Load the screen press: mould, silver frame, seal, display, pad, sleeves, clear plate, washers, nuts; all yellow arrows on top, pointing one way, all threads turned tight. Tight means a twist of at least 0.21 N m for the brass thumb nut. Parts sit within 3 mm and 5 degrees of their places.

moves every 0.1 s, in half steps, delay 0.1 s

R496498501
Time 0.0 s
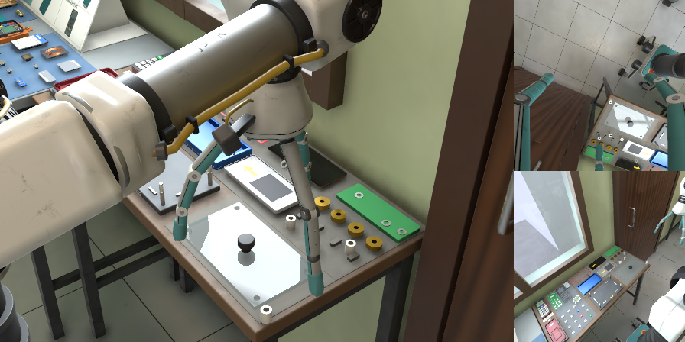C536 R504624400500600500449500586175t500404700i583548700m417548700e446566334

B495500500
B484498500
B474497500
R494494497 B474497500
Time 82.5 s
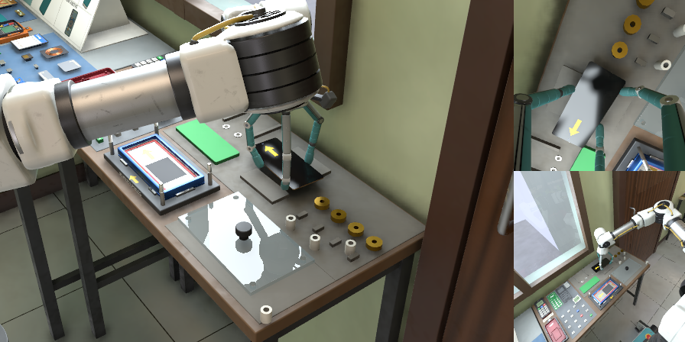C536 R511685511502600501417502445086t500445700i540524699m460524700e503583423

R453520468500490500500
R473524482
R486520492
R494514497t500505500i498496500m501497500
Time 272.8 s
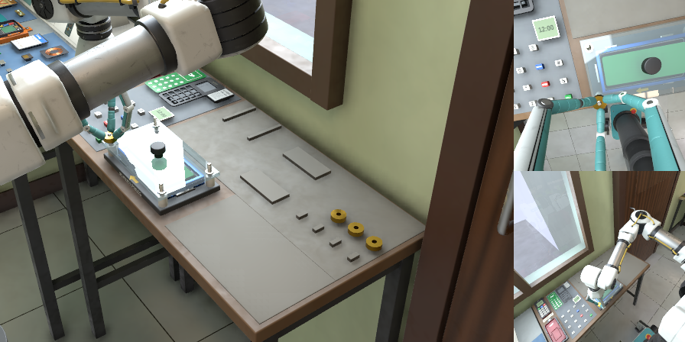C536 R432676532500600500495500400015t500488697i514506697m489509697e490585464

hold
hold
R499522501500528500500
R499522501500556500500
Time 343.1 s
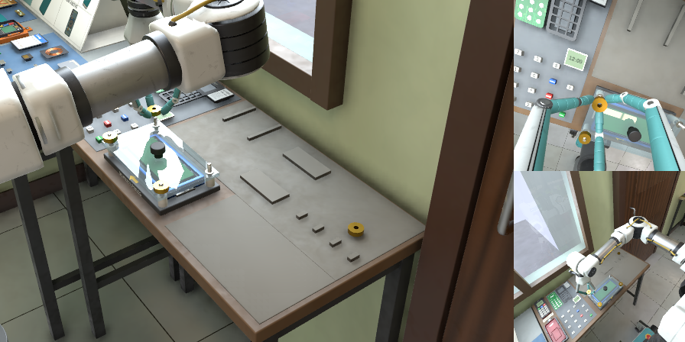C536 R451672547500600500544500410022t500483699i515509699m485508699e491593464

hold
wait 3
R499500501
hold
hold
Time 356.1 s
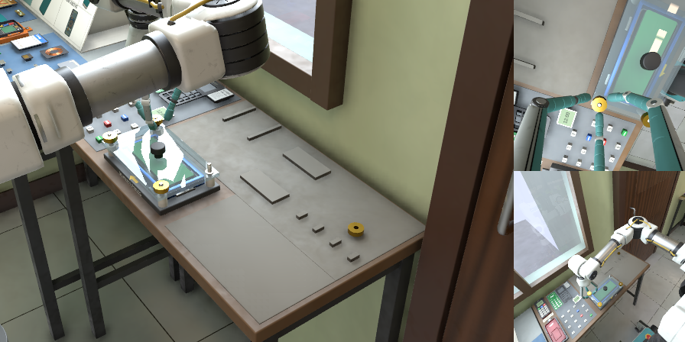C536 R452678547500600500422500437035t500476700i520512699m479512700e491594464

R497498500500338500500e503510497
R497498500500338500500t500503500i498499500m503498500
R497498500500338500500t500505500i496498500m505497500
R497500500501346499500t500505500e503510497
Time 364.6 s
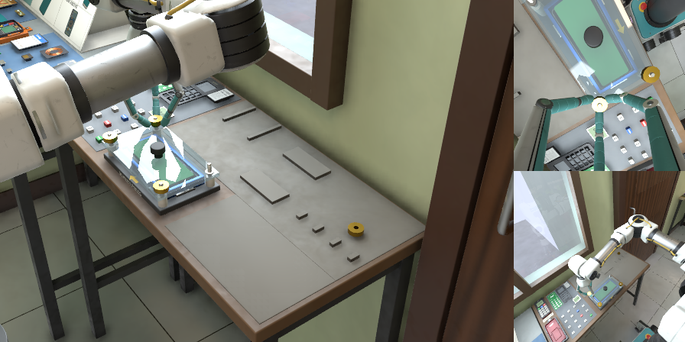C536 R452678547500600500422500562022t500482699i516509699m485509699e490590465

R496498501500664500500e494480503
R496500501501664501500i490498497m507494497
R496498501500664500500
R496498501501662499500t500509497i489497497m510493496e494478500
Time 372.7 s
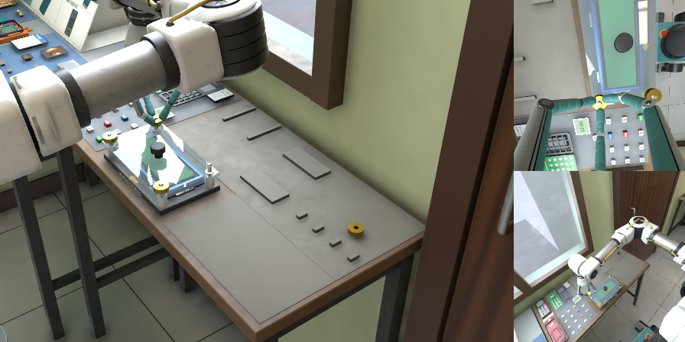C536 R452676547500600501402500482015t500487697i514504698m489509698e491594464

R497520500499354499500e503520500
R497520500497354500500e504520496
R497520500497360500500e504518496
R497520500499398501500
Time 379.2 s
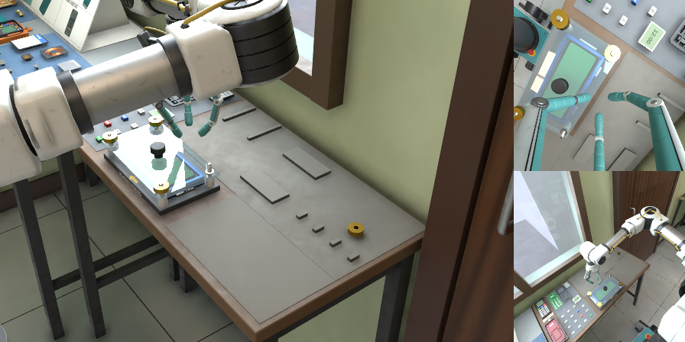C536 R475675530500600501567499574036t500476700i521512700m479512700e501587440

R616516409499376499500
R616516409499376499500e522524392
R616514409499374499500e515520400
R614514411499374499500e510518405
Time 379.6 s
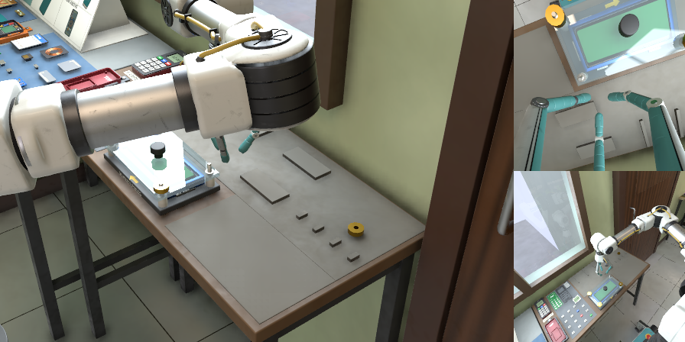C536 R494678515500600501505499600036t500476700i521512700m479512700e505591422

R614514411499374499500
R616514409499376499500
R619512409499376499500
R617512411499376499500e497518426
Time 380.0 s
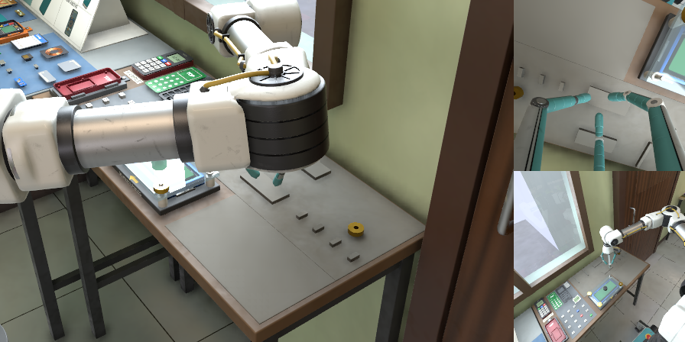C536 R513680500500600501441499581036t500476700i521512700m479512700e506595408

R617512411500374497500e496516434
R614512411500376497500e494512441
R606510416500384497500
R592510428499398499500
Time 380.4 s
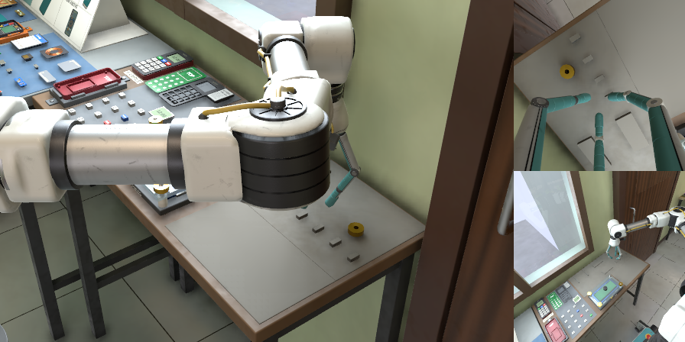C536 R532682486500600501403499525036t500476700i521512700m479512700e505597397

R566506447499426499500
R541504467499452499500
R520500483500474497500
hold
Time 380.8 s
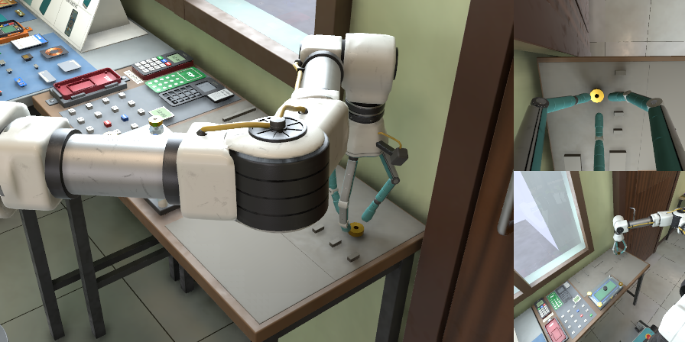C536 R543684478500600500401500485036t500476700i521512700m479512700e505598394

hold
hold
hold
R499506501
R499512501
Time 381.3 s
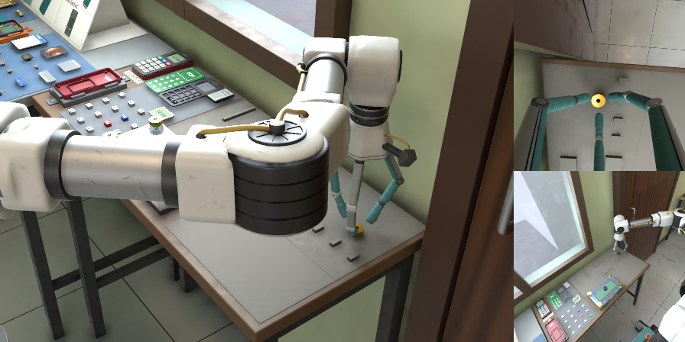C536 R544684477501600500402501482036t500476700i521512700m479512700e505599394

R497518503499500501500
R497520503
R497518503
R499516501
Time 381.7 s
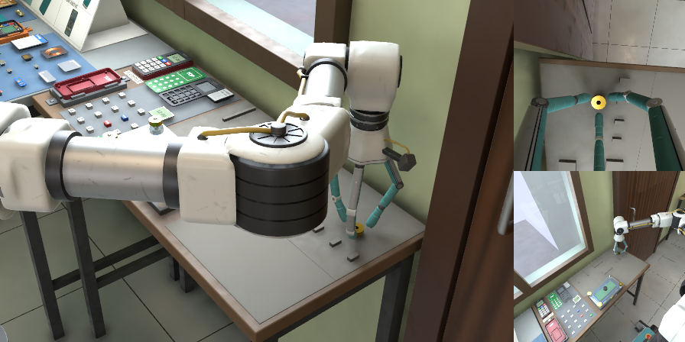C536 R544687477500600500402500482036t500476700i521512700m479512700e505600395

hold
hold
hold
Rt500503500i497499500m503499500
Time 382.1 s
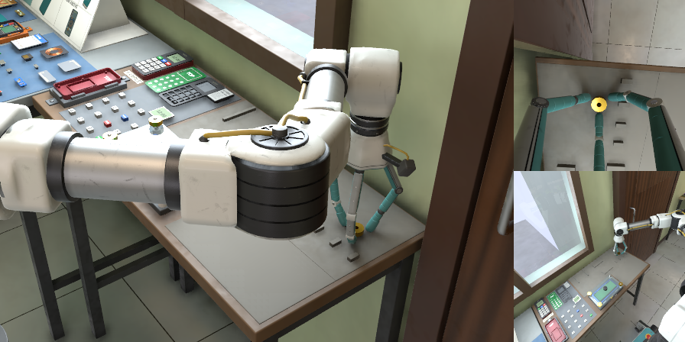C536 R544689477500600500402500482036t500476700i521512700m479512700e505601395

Rt500505500i495497500m505498500
Rt500505500i495497500
Rt500505500i495497500m504497500
Rt500505500i495497500m504497500
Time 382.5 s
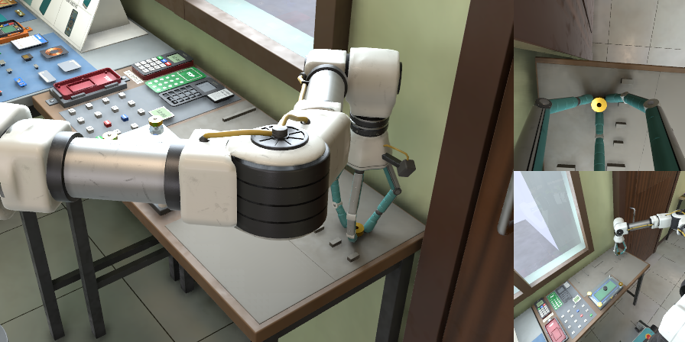C536 R544689477500600500402500482025t500481700i516509700m483510700e505601395

Rt500501500i495497500m505497500
Rt500504498i495497498m505497498
Rt500509497i490494496m510494496
Rt500513496i485492494m514492494
Ri486492494
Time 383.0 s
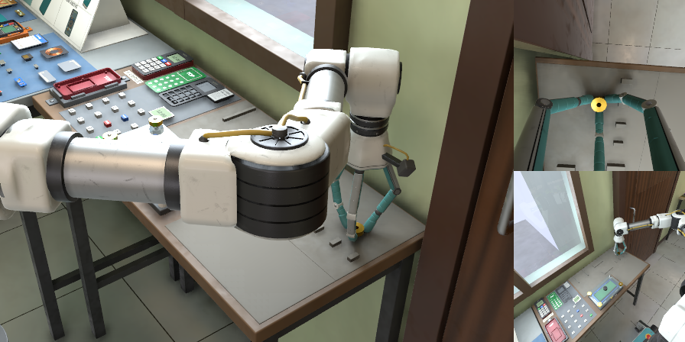C536 R544689477500600500402500482022t500482699i515508700m485509700e505601395

hold
Ri487491495
Ri487491495
hold
hold
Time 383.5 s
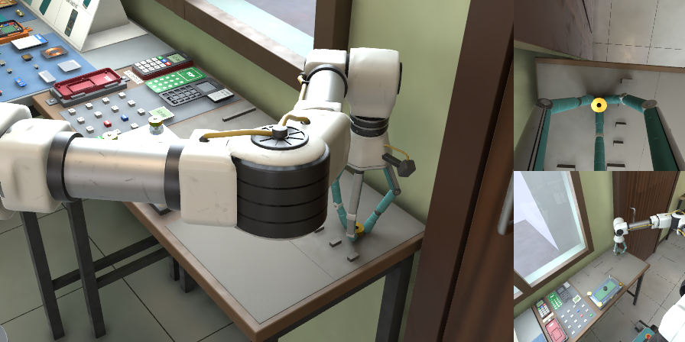C536 R544689477500600500402500482021t500483699i514509699m485509699e505601395

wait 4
R494486503500498500500
R486478506500492500500
R463470517500476500500i488490495m513491495e499484499
R436466530500456500500
R403462547500430500500
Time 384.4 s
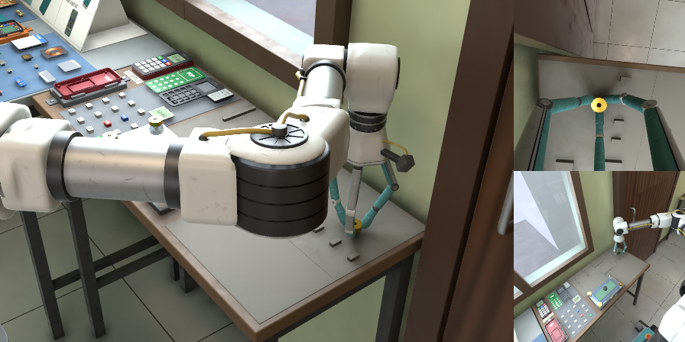C536 R541686479500600500403500475021t500483699i514508699m485509699e505599395

R377460558500410500500
R359460568500396500500e503480528
R350460571500390500500e504478541
R349460573500388500500e504476552
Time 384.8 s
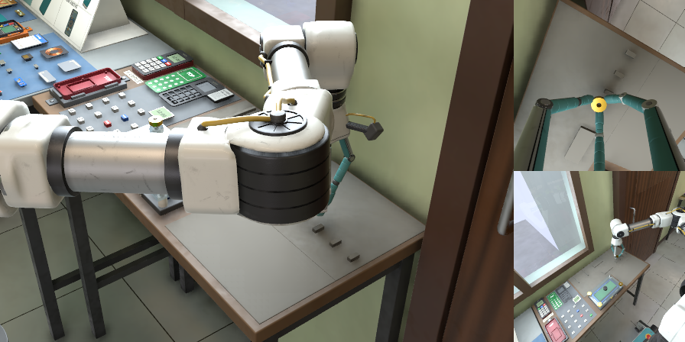C536 R522680488500600500426500432021t500482699i514508699m485509699e505595399

R347460571500388500500e503478562
R347460571500388500500
R352460570499390501500
R369470561499402501500
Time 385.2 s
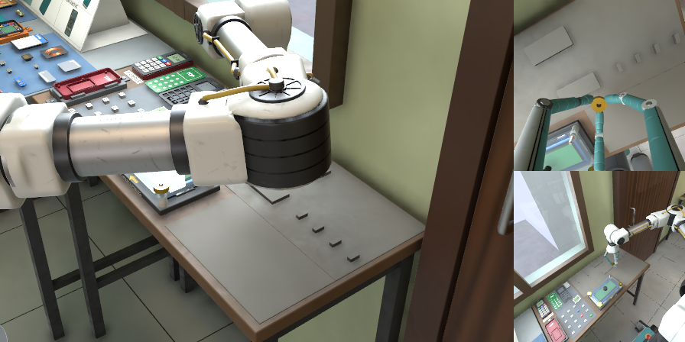C536 R498674500501600500480500402021t500482699i514508699m485509699e506592411

R391480550499420501500
R425496533500446503500
R455506520501468501500
hold
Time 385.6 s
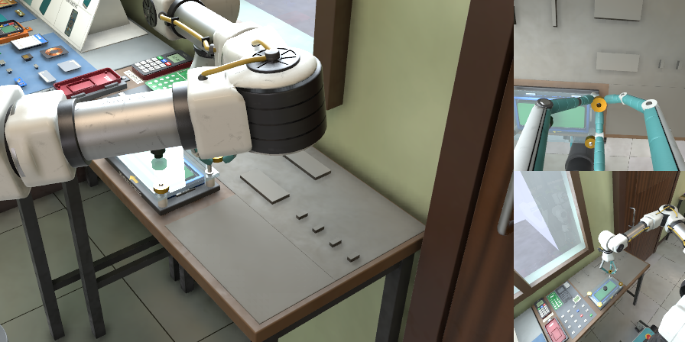C536 R482672507500600499522499403021t500482699i514508699m485509699e505592420

hold
hold
hold
R497500500
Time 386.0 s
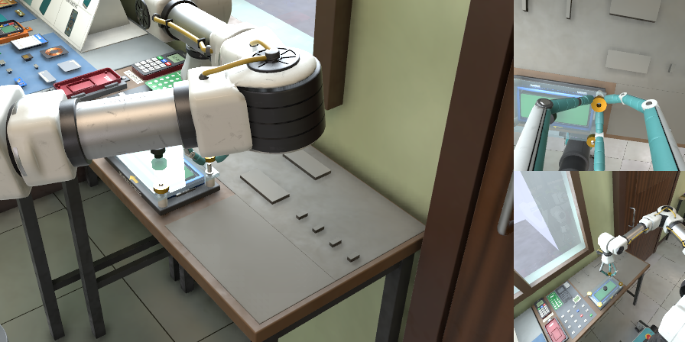C536 R480673508500600500526500404021t500482699i514508699m485509699e505592420

hold
hold
R497502500e500496497
R496506499i488490495m512490495
R497508500
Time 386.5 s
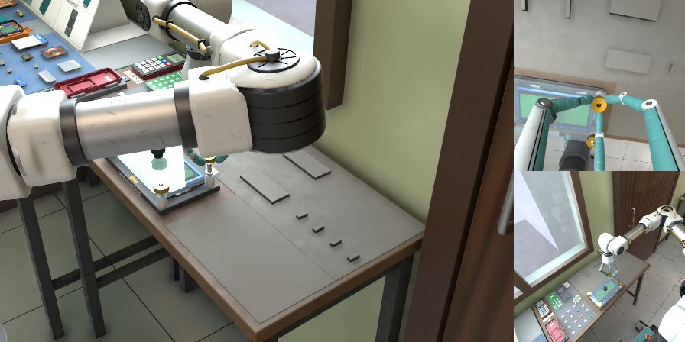C536 R480673508500600500526500404021t500482699i514508699m485509699e505592420

R497508500
R497508500
R497508500
hold
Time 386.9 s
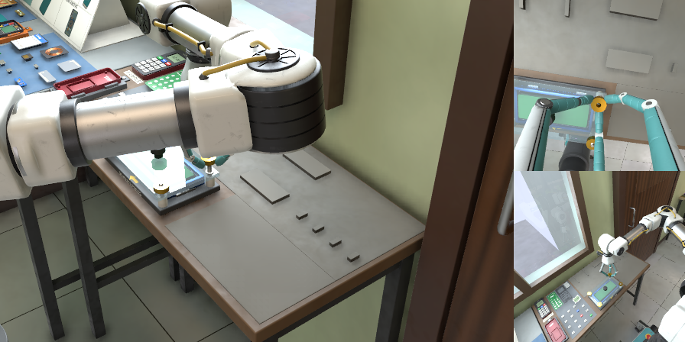C536 R480675508500600500526500404021t500482699i514508699m485508699e505592420

hold
hold
R497500500
R497496500
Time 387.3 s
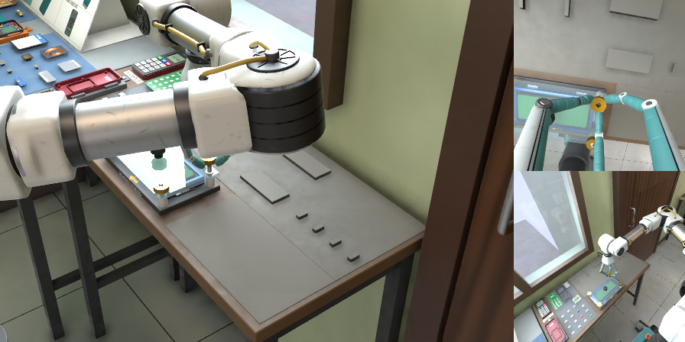C536 R480675508500600500526500404021t500482699i514508699m485508699e505592420

R497492500
R497488500
R497488500
hold
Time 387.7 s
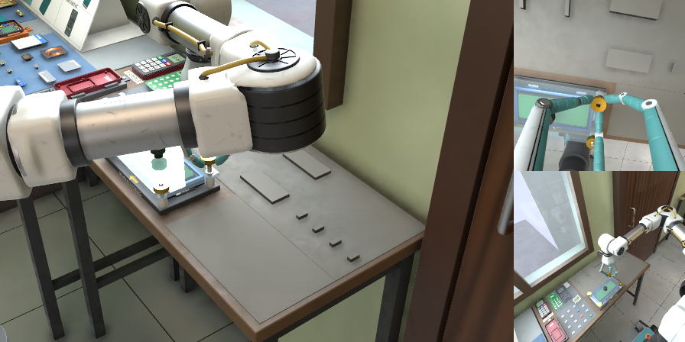C536 R480674508500600500526500404021t500482699i514508699m485508699e505592420

hold
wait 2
R499500501
R500502500
R500506500
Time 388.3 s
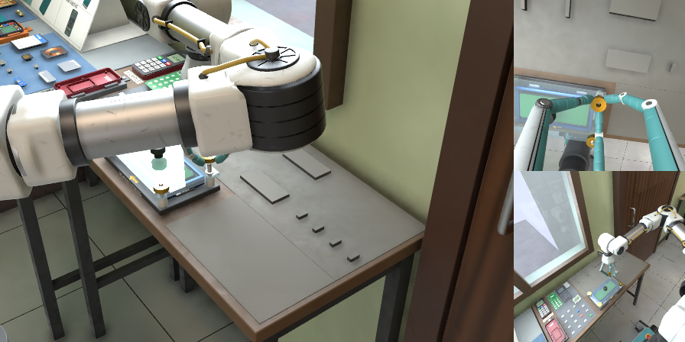C536 R480673508500600500526500404021t500482699i514508699m485508699e505592420

R497506500
R497508500
R497508500
hold
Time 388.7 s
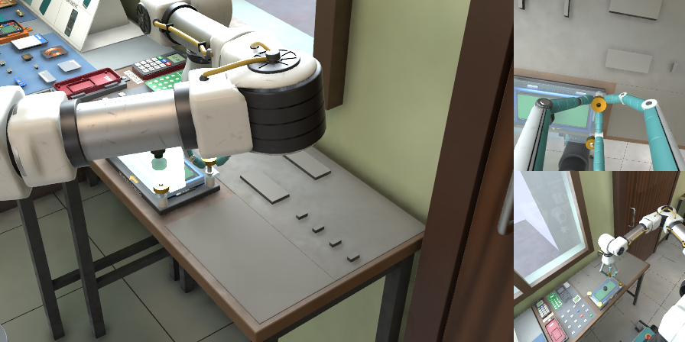C536 R481675508500600500526500404021t500482699i514508699m485508699e506593420

Ri489490495m512491495
hold
hold
R497506500
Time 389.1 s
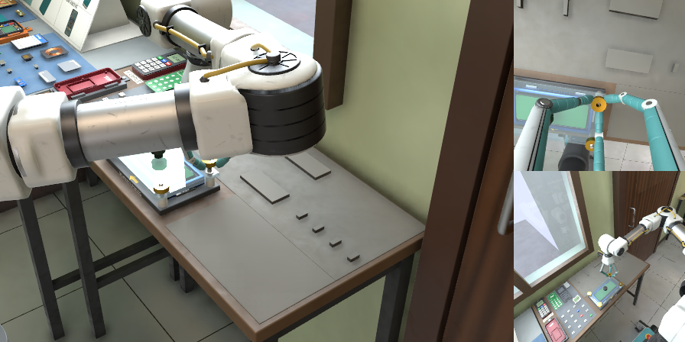C536 R481675507500600500526500404021t500482699i515507699m485508699e506593420

R497512500t500511497i489490496m511492496
R497512500
R497508503499508499500
R497504503499548499500
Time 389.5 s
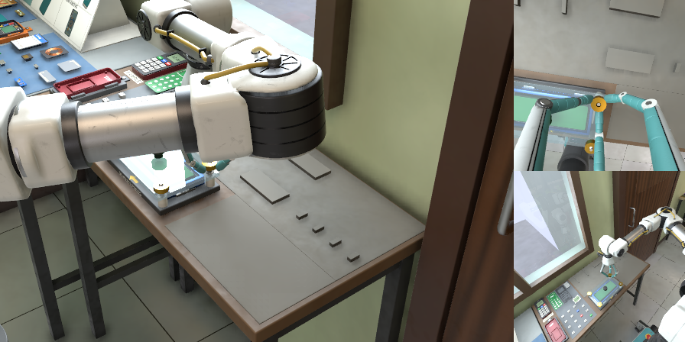C536 R481677507500600500525500403022t500482700i515507700m485508699e506594420

R497502503500596500500i490491496m510492496e500496500
R496502501500632500500m509491496
R496500501500652500500i489492496
R496500501500658500500t500510497e499494501
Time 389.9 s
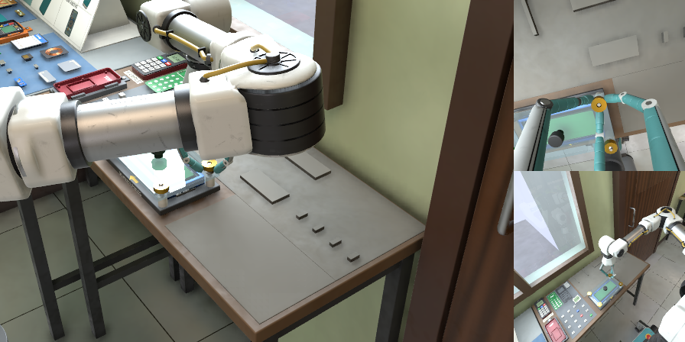C536 R480677507500600500466500406022t500482699i515507700m486509699e506593420

R497500503500662500500
R497500503500662500500
R497502503500662500500e499494501
R497502503500662500500
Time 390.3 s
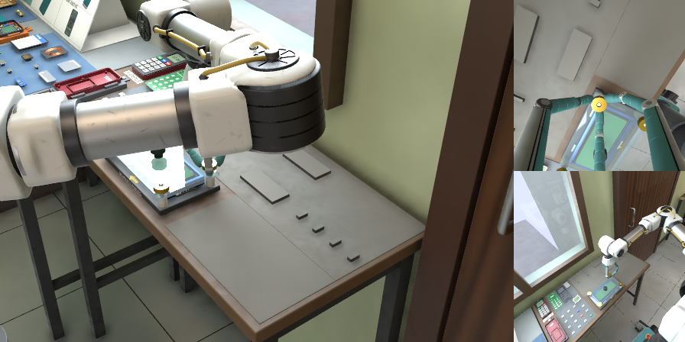C536 R480677508500600500406500466022t500482699i515507700m486509699e505592421

R497500503500662500500
R497500503500662500500i489493496m508490497e499490499
R499500501500662500500
R499500501500662500500
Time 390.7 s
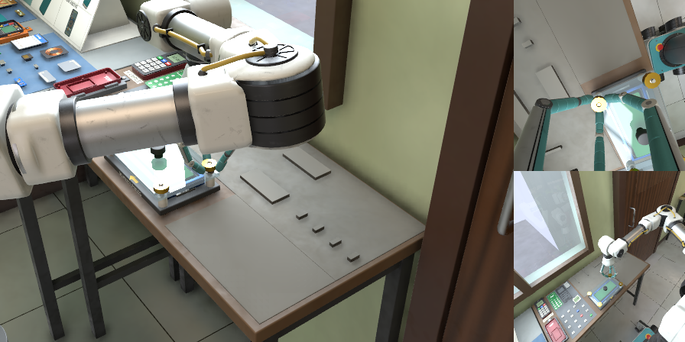C536 R480677508500600500414500552022t500482699i515507700m486508699e505590421

R499502501500662500500e500496497
R499502501500662500500
R499500501500662500500e499490499
R499500501500662500500
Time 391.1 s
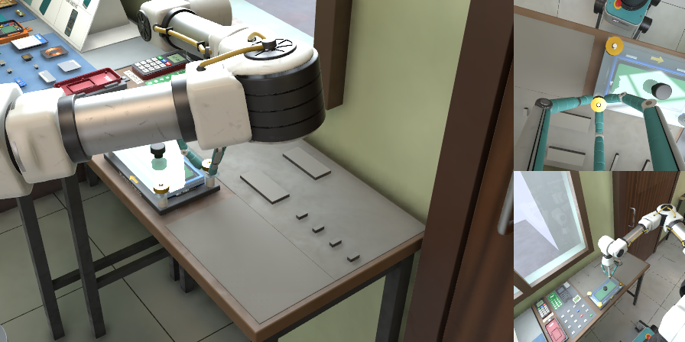C536 R480678508500600500486500599022t500482699i515507699m485508699e505589421

R499500501500660500500
R499502501500660500500e499492499
R497502500500662500500
R497500500500662500500
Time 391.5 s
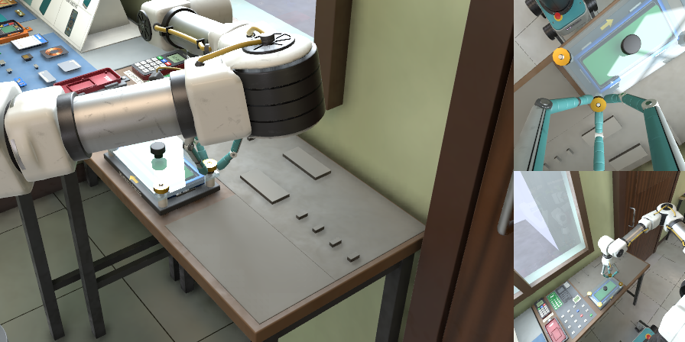C536 R481678508500600500568500574022t500481699i514507699m485508699e505588422

R497500500500662500500e499488496
R497502500500662500500
R497500500501662499500
R497502500501662499500e499490496
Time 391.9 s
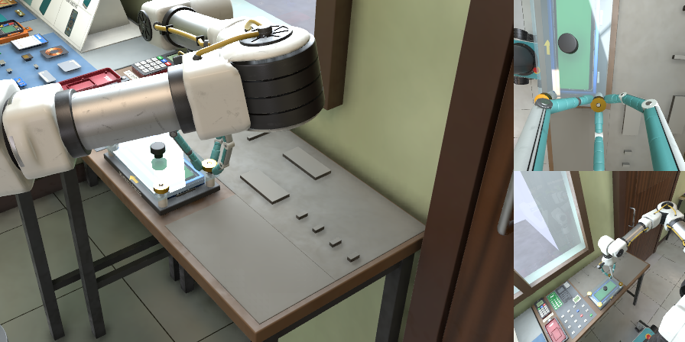C536 R481678508500600500600500494022t500482699i514508699m484508700e504586422

R497502500501644499500t500508498i493494498m507493497
R497502500500562500500t500503499i498498499m503498499
R496500501500468500500t500499500i501500500m499500500
R496500501500392500500t500498500i501500500m499500500e503510494
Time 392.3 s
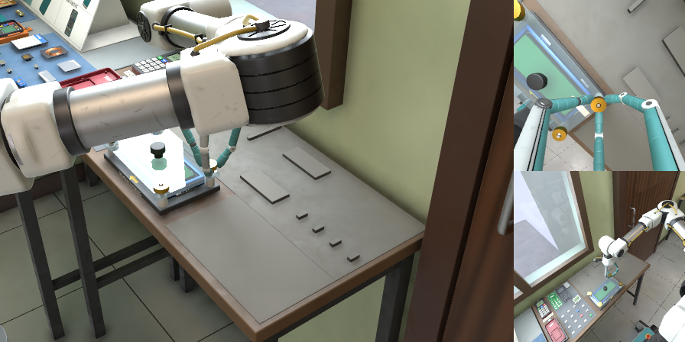C536 R481678508500600500587500450024t500481699i515509699m483508700e504585422

R497498500500356500500t500498500i502500500m499501500
R497496500499344499500t500497500i502500500m498501500
R497496500499340499500t500496500i505503500m496503500e503510494
R496496501499338501500t500497500i504503500
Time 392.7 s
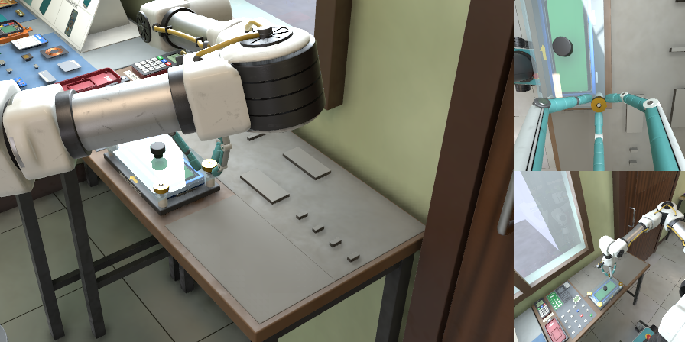C536 R481678508501600500596499529030t500477699i518509700m481510700e505587421

R496496501499338501500t500499500m498502500
R496496501499338501500m500501500e501508499
R497496500500338500500
R497496500500336500500
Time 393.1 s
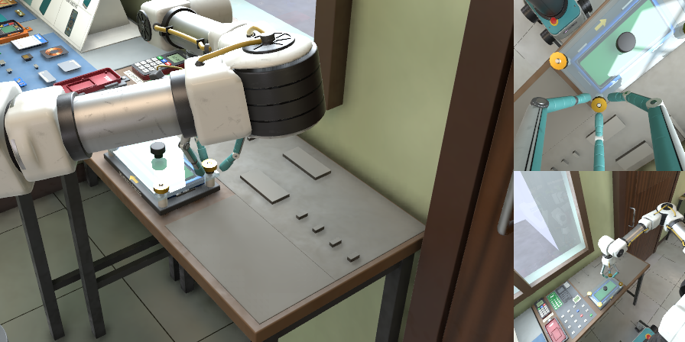C536 R480677508500600500538500593035t500476699i521512700m479512700e505588421

R497496500500336500500
R499498501500338500500e501510499
R499498501500338500500
R499498501500338500500
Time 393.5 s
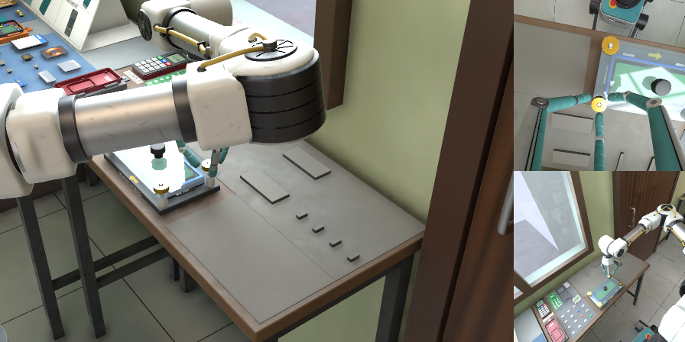C536 R481677508500600500451500587035t500476699i521512700m479512700e505590421

R497498500500336500500e501510499
R497498500500338500500
R496498501500338500500
R496498501500338500500e501510499
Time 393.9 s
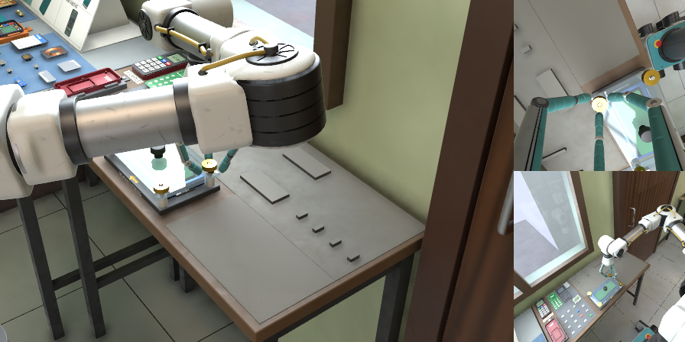C536 R480677508500600500401500516035t500476699i521512700m479512700e505591421

R497498500500336500500
R499498501501336499500
R497498500501338499500e501508493
R497498500500338500500
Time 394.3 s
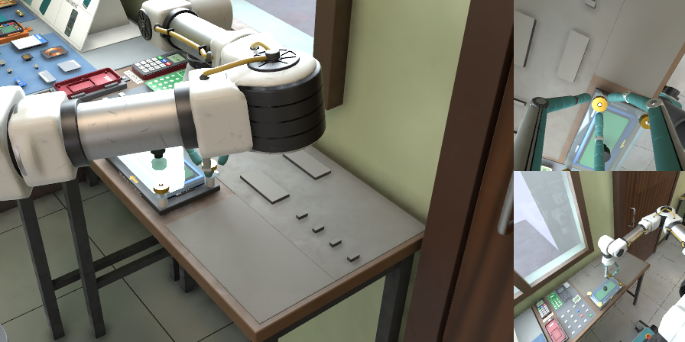C536 R481677508500600500426500433035t500476699i521512700m479512700e506593420

R497498500500338500500t500503500i497499500m503498500
R496498501500338500500t500505500i495498500m505497500e501508496
R499498501500346500500t500505500
R497498500500386500500t500505500i496497500m505497500
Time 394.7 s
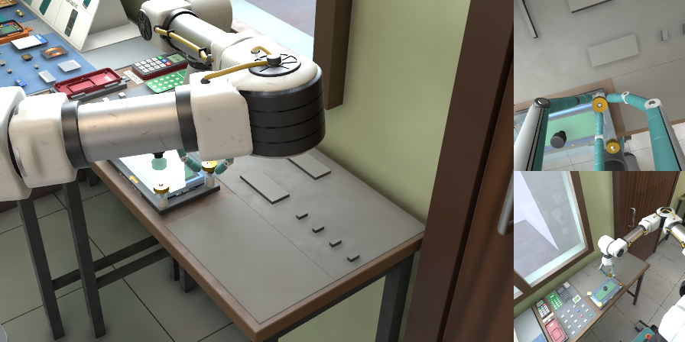C536 R480677508500600500505500400026t500481699i517510700m483509700e506594420

Rt500505500i496497500m501500500
R499498501500472500500t500501500i500499500
Rt500504499i495495498m507497498
Rt500508497i490492496m513493496
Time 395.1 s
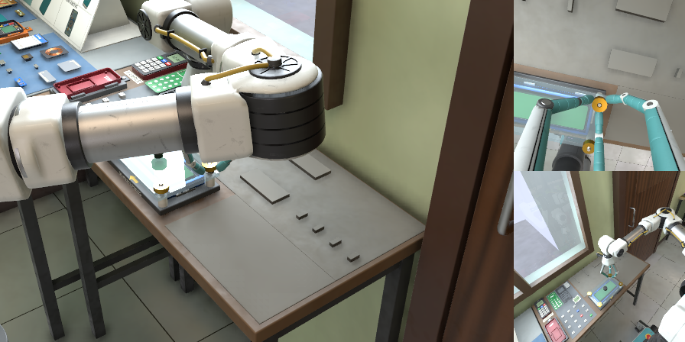C536 R481677508500600500533500406024t500483700i516510700m483509700e506595420

Rt500507497i491493496m511494496
R497498500500508500500
R497498500500550500500
R497498500500598500500e499492499
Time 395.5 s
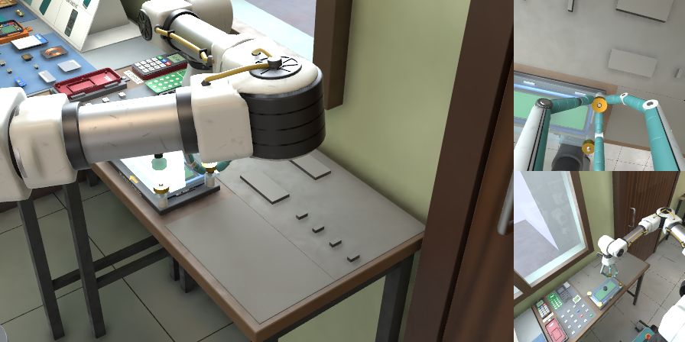C536 R480677508500600500527500404022t500483699i515509699m485509700e506595420

R499498501500636497500i491494497m509493497
R499498501500652497500t500507498i490495497
R499498501500660500500m509492497e499494501
R499498501500662500500t500508498i489494496m509491496
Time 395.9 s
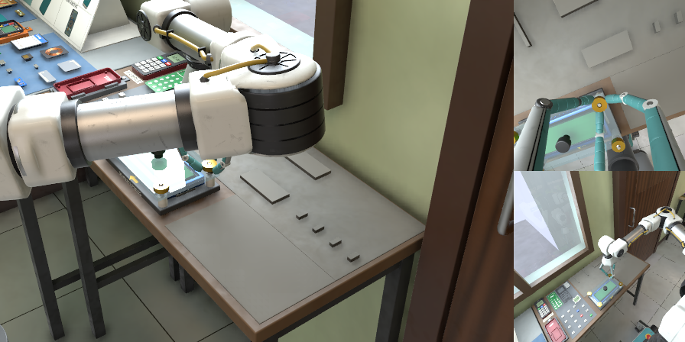C536 R480677508500600500452500412022t500483699i515509699m485509700e506593421

R499498501500664500500
R497498500500662500500t500509497i487493495m511490495e499492499
R497498500500662500500
R497496500499662499500
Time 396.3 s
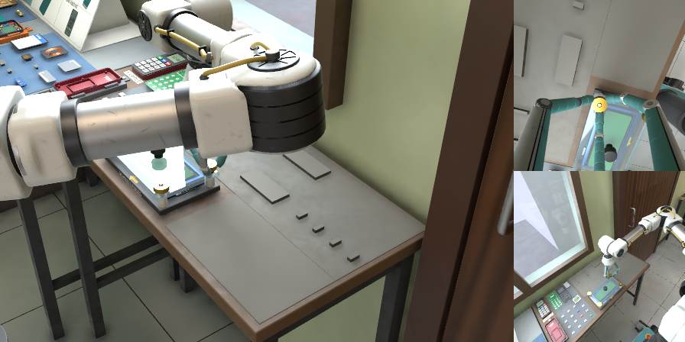C536 R480677508500600500401500483022t500483699i515509699m485509699e505592420

R497498500499664499500i488493496m510490496e500494497
R497498500499664499500
R497498500501664499500e497486500
R497498500501662499500
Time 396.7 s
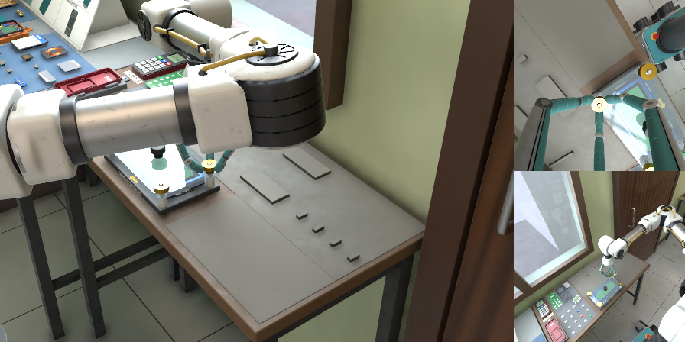C536 R480678508500600500426500567022t500483699i515509699m485508699e505591421

R497496500500662500500
R497498500500662500500e499490499
R497498500500664500500
R497498500500664500500
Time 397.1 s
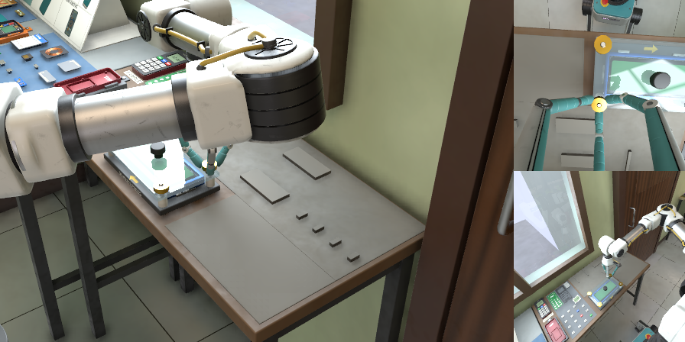C536 R480678508500600500505500600022t500483699i515509699m485508700e505589421

R497498500500664500500e499492499
R497498500500662500500
R497496500500662500500
R497498500500662500500e497486500
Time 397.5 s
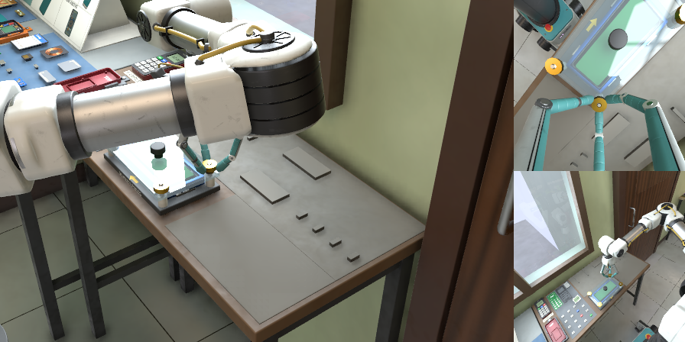C536 R480678508500600500581500558022t500483699i515509699m484508700e505587421

R497498500500664500500m510489496
R496496501500664500500
R496498501500664500500
R496498501500646500500t500507498i491494497m508492497e497490503
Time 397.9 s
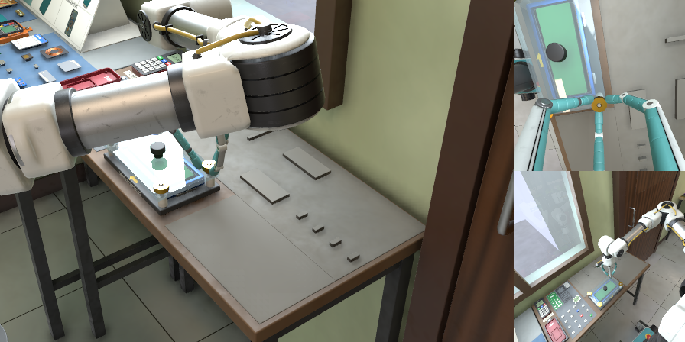C536 R480678508500600500596500472022t500483699i515509699m484508700e504585421

R496498501499562499500t500502499i497498499m503497499
R496496501499466499500t500499500i501500500m500501500
R496498501500392500500t500499500m499501500e503512497
R497498500500356500500t500498500i502500500m498501500
